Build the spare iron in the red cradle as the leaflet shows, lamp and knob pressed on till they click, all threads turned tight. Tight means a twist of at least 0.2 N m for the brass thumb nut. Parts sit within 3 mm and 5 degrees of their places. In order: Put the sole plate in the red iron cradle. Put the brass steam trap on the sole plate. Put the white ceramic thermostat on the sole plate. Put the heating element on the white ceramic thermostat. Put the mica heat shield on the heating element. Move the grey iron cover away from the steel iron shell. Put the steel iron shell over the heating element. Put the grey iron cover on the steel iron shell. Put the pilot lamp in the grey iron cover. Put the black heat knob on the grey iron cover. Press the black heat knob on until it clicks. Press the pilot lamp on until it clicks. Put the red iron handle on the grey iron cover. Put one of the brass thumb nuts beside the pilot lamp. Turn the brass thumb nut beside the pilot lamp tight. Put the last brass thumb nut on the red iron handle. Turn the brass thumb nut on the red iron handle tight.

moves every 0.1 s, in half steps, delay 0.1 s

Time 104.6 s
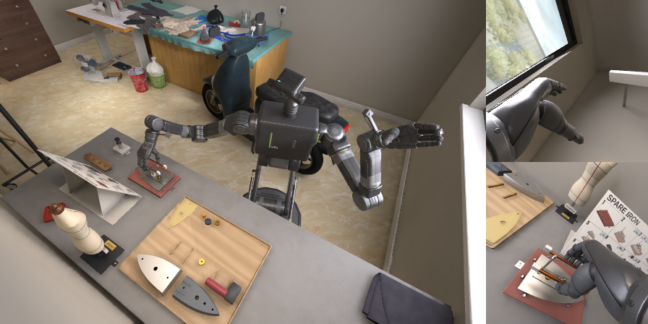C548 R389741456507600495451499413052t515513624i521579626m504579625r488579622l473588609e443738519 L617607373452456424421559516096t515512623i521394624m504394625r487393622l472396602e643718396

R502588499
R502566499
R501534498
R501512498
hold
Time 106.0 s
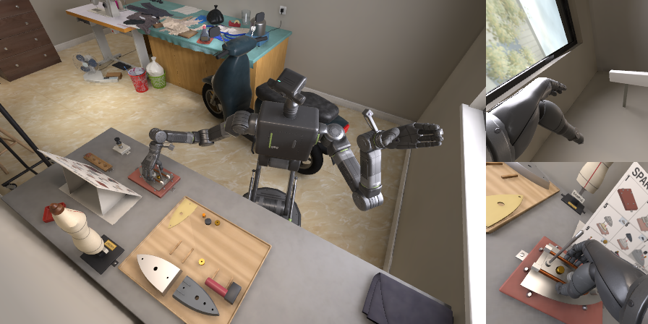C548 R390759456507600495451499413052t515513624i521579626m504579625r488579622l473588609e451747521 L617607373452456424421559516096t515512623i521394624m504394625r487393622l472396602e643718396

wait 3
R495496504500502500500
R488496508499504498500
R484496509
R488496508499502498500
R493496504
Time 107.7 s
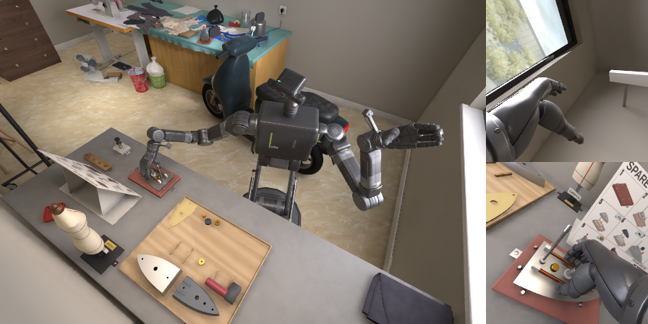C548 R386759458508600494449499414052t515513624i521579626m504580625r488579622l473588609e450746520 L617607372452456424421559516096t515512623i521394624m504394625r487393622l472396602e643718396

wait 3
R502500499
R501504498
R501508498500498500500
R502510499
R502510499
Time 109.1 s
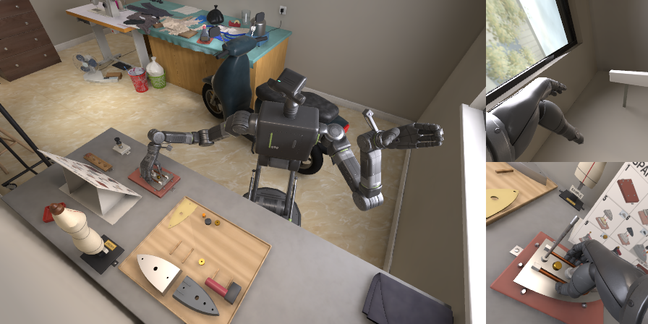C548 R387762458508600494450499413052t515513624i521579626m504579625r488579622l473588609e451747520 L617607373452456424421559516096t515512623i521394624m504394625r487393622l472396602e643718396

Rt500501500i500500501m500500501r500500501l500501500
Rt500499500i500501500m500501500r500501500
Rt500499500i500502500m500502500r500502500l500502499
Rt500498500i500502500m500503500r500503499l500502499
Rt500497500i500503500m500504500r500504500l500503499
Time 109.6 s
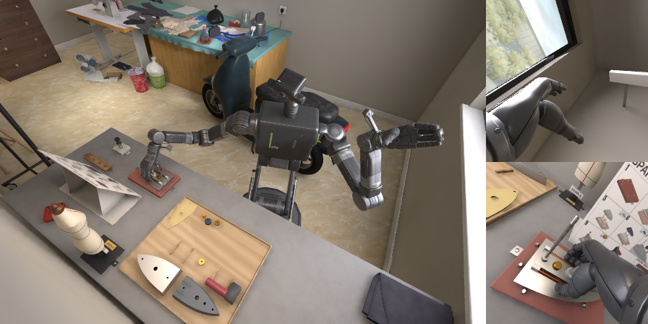C548 R387762458508600494450499413055t515511624i521581626m504580625r488581622l473589609e451747520 L617607373452456424421559516096t515512623i521394624m504394625r487393622l472396602e643718396

Rt500494500i500507500m500509500r500508500l500506498
Rm500510500
Rt500497500m500509500l500502499
Rm500506500r499501500l500499500
Rl500498501
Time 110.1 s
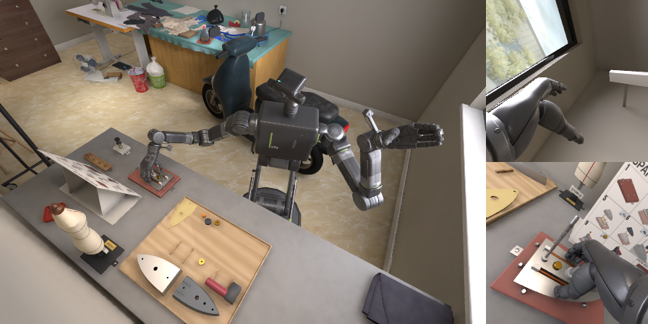C548 R387762458508600494450499413069t515505624i521588626m504591625r488589622l472595607e451747520 L617607373452456424421559516096t515512623i521394624m504394625r487393622l472396602e643718396

Rl500497501
Rm500500501l500496502
Rm500499501l500497501
Rm500498501
Rm500498501
Rm500497500e503514480
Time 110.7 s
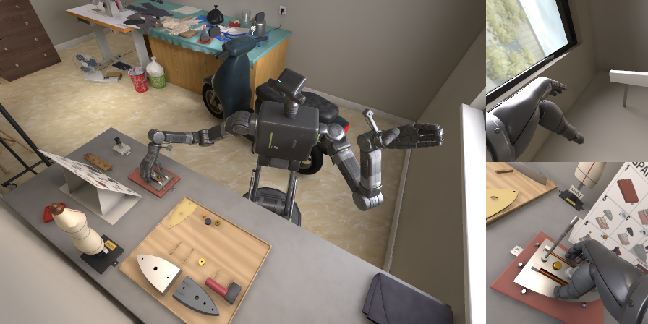C548 R387762458508600494450499413070t515505624i521588626m504592626r487589622l472590609e451747520 L617607373452456424421559516096t515512623i521394624m504394625r487393622l472396602e643718396

Rm500497500e505528459
Rm500497500e508534441
Rm500497500e507532438
Re507526436
R502500499e507524436
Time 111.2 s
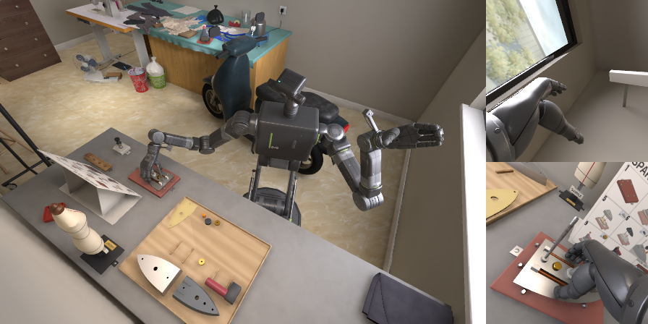C548 R386762458508600494450499413068t515505624i521588626m504589625r487589622l472590609e453752511 L617607372452456424421559516096t515512623i521394624m504394625r487393622l472396602e643717396

Re505514453
hold
hold
R502494499t500499500i500501500m500501500r500501500l500501500
R502470499t500494500i500507500m500507500r500507500l500506498
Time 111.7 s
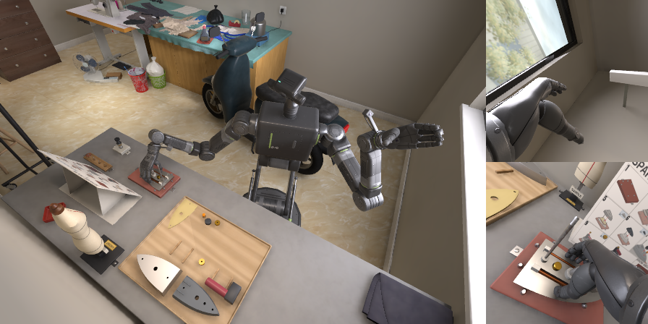C548 R387762458508600494450499413068t515505624i521588626m504588625r487589622l472590609e454756502 L617607372452456424421559516096t515512623i521394624m504394625r487393622l472396602e643718396

R500440500t500489500i500511500m500512500r500511500l500509496e472474512
R500406500m500510500e454450536
R502388499e446428557
R502376499e441412563
R502374499e443404556
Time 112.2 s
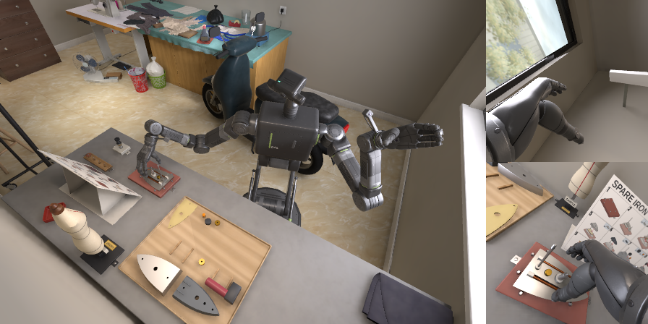C548 R386744458508600495450499413090t515494624i521599626m504599625r487599622l473597606e446747507 L617607372452456424421559516096t515512623i521394624m504394625r487393622l472396602e643717396

R507376494500496500500e447408532
R515384485500490500500e453424497
R527410471500478500500
R540442457499468502500
R548482449499460502500
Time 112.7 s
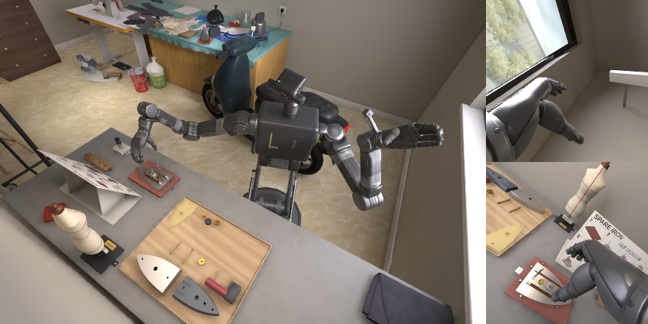C548 R390718454508600496459499409090t515494624i521599626m504599625r487600622l473597606e434727512 L617607373452456424421559516096t515512623i521394624m504394625r487393622l472396602e643718396

R551508446499458502500
R549522446499458502500
R551524446499458502500
R552524448499458502500
R552526448499458502500
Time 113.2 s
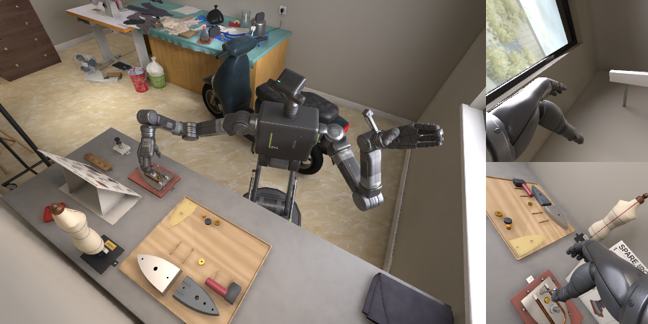C548 R402720441507600498493498400090t515494624i521599626m504599625r487600622l473597606e432726510 L617607372452456424421559516096t515512623i521394624m504394625r487393622l472396602e643718396

R549526446499456504500
R549524446499456504500
R549524446499458502500
R552524448499458502500
R552524448499458502500e486472487
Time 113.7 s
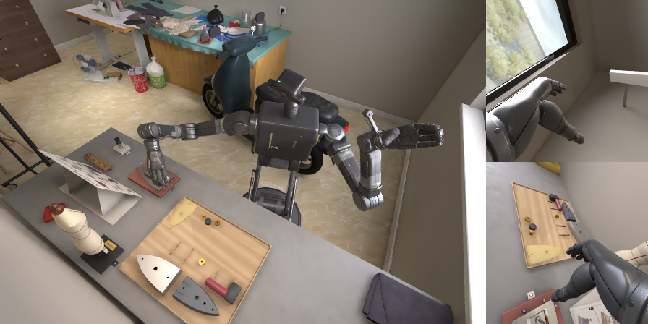C548 R414727429505600500530498405090t515494624i521599626m504599625r487600622l473597606e431724507 L617607372452456424421559516096t515512623i521394624m504394625r487393622l472396602e643718396

R551522446499458502500
R551524446499458502500
R551524446499458502500
R550524448499460502500e484458467
R546524451499462502500e491484455
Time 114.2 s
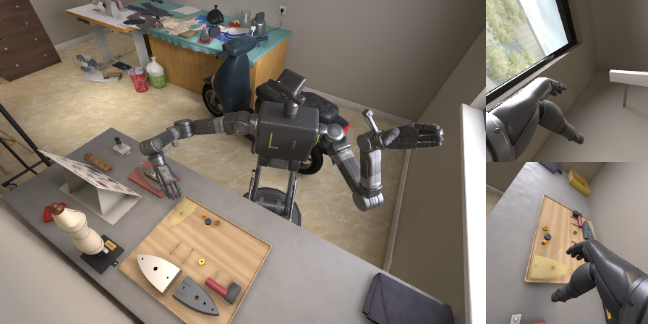C548 R426734416502600501562500422090t515494624i521599626m504599625r487600622l473597606e426714502 L617607372452456424421559516096t515512623i521394624m504394625r487393622l472396602e643717396

R545534452497462503500e503528437
R548552449497460503500
R542576457499466502500
R531594470501476502500
R517590487500488500500
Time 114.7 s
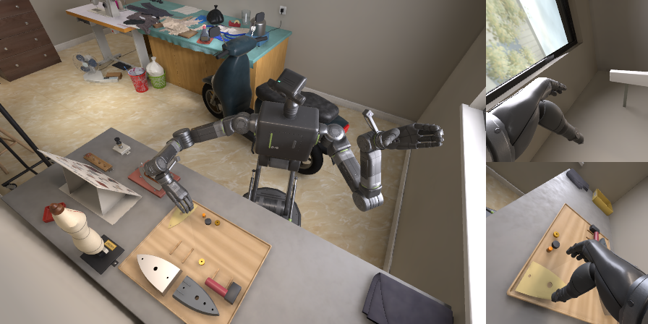C548 R436747404500600500583500444090t515494624i521599626m504599625r487600622l473597606e427719488 L617607372452456424421559516096t515512623i521394624m504394625r487393622l472396602e643718396

R507574496
R502542501498498501500
R501516502
hold
hold
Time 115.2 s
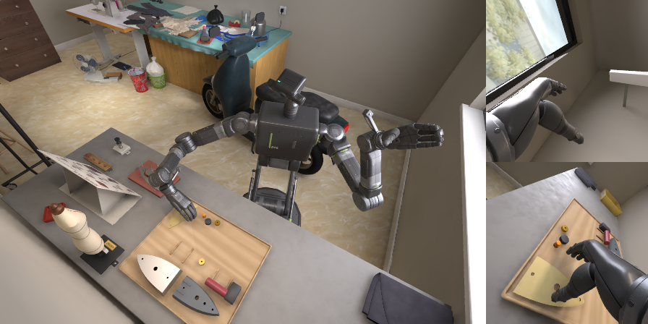C548 R438760403500600500585500448090t515494624i521599626m504599625r487600622l473597606e430725486 L617607372452456424421559516096t515512623i521394624m504394625r487393622l472396602e643718396

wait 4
R502496501
hold
hold
hold
R502516501
R502532501
R503536503
R501526502
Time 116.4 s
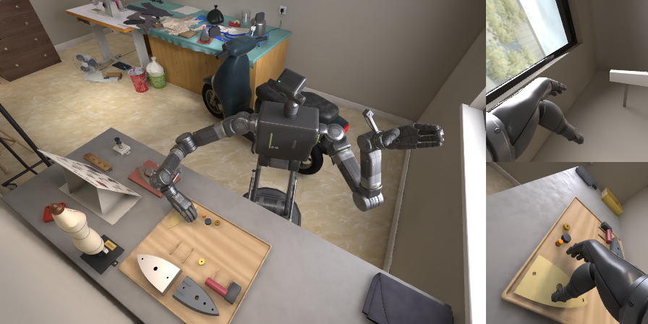C548 R438764403500600500585500448090t515494624i521599626m504599625r487600622l473597606e430727487 L617607372452456424421559516096t515512623i521394624m504394625r487393622l472396602e643718396

R501514502
R502504501500500500500
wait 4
R500498500
R502500499
R502502499
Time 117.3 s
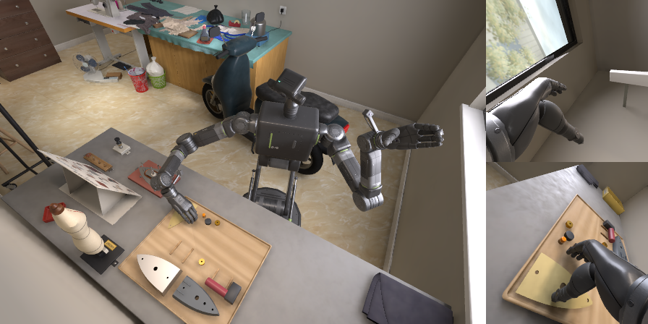C548 R438767404500600500585500448090t515494624i521599626m504599625r487600622l473597606e431728487 L617607372452456424421559516096t515512623i521394624m504394625r487393622l472396602e643718396

R502502501
hold
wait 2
R504500499
R509500495
R514502492t500501500
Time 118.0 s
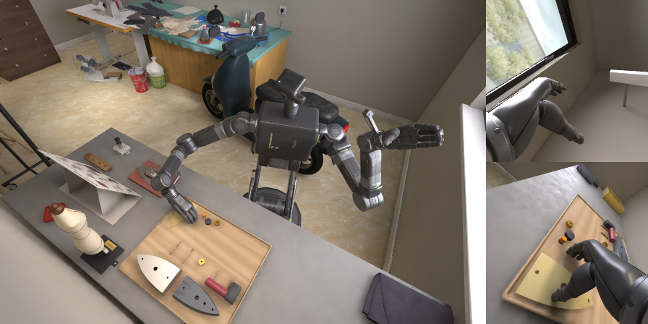C548 R438768404500600500585500448090t515494624i521599626m504599625r487600622l473597606e431728487 L617607372452456424421559516096t515512623i521394624m504394625r487393622l472396602e643718396

R516502491
R516502491
R518502491t500503501
R515502494t500504501
hold
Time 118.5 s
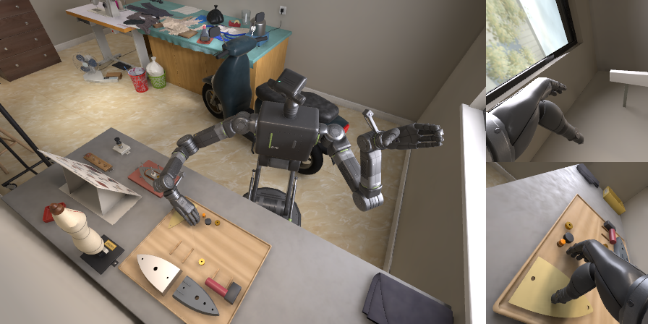C548 R441768402499600500585501448093t515491624i521599626m504599625r487600622l473597606e432730486 L617607372452456424421559516096t515512623i521394624m504394625r487393622l472396602e643718396

Rt501506502
Rt501506502
Rt501507502
R502502499t501507501
R503502495t501507501
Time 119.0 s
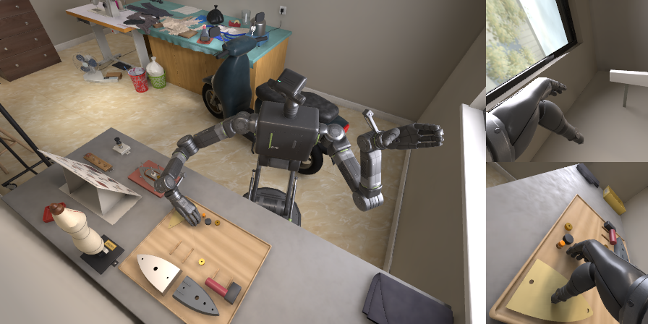C548 R442768401499600500585501448092t515492624i521599626m504599625r487600622l473597606e432730485 L617607372452456424421559516096t515512623i521394624m504394625r487393622l472396602e643718396

R502502491t501507501
R503502489t500508501
R503502489
R503502489
R503502489
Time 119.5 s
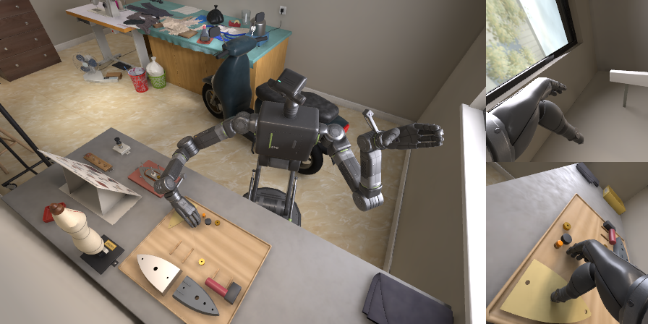C548 R442768399499600501585501448090t517494624i521599626m504599625r487600622l473597606e433730483 L617607372452456424421559516096t515512623i521394624m504394625r487393622l472396602e643718396

R503504489t498506501
R503502489
R502502491t497505501
Rt497504501
hold
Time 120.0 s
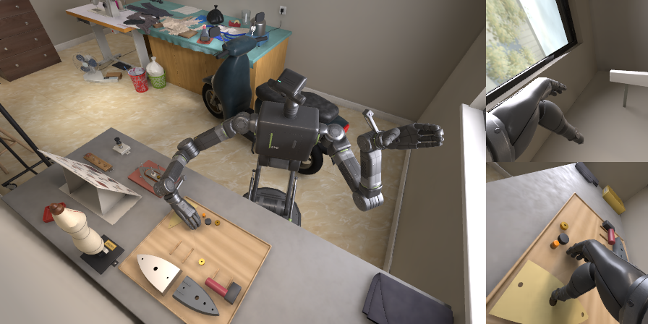C548 R443768397499600501585501447088t516497625i521599626m504599625r487600622l473597606e433731480 L617607372452456424421559516096t515512623i521394624m504394625r487393622l472396602e643718396

hold
R498502501t497502500
R496502499
R494502500t496501500
R494502500t496500500
R494502500t496499500
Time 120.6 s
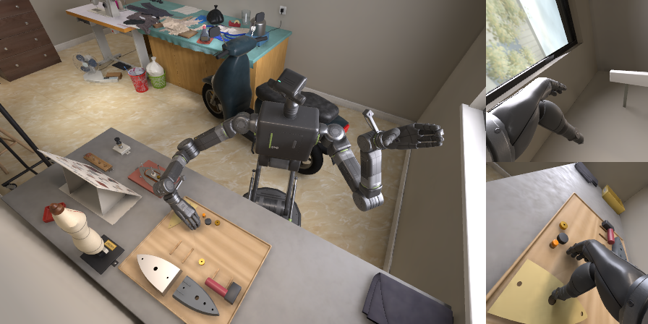C548 R442768396499600500585501447087t516498625i521599626m504599625r487600622l473598606e433731480 L617607372452456424421559516096t515512623i521394624m504394625r487393622l472396602e643718396

Rt496498499
Rt497498499
Rt497497499
hold
hold
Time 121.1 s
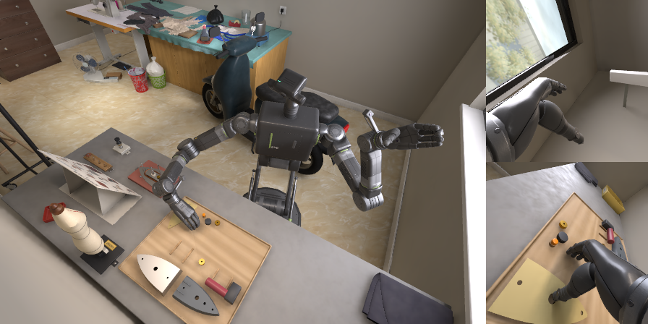C548 R441768396499600500585501447089t514496625i521599626m504599625r487600622l473598606e433731480 L617607372452456424421559516096t515512623i521394624m504394625r487393622l472396602e643718396

R501500502t499499500
Rt500499500
Rt501500500
Rm500499500
R506500498t502501500
R511498495
R514498492t502501500
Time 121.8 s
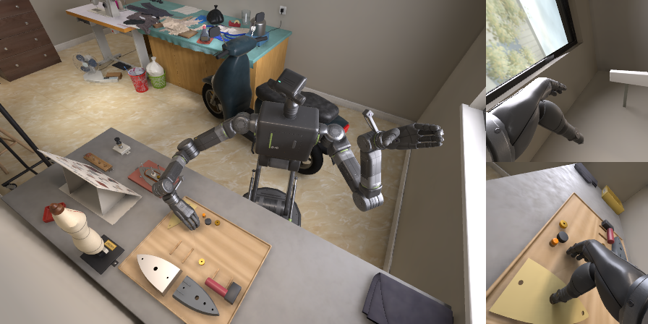C548 R441768396500600500585500448091t513493624i521599626m504599625r487600622l473598606e433731480 L617607372452456424421559516096t515512623i521394624m504394625r487393622l472396602e643718396

R516498491t501501500
R516498491m500501500
R517498493
R515498494m500502500
R515498494
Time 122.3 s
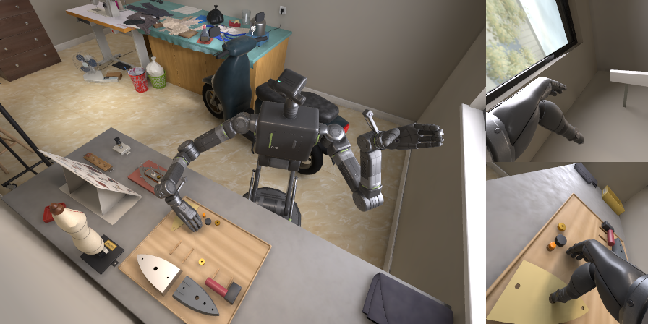C548 R445768394500600500585500448090t515494624i521599626m504598625r487600622l473598606e434732478 L617607372452456424421559516096t515512623i521394624m504394625r487393622l472396602e643718396

hold
R506498498
hold
hold
R497486505500498500500
